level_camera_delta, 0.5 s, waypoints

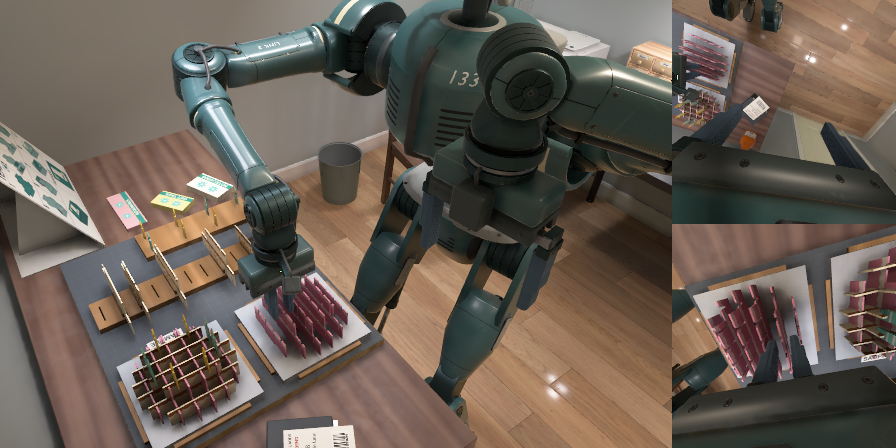R -89 682 606, 1 100 0, -83 1 -56, 18. L 145 389 404, 0 100 0, 69 0 -73, 110. Base. Camera 771, 0 64 77, 100 0 0

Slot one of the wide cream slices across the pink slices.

R481442512500499501500 L500500500500500500500 B500500500
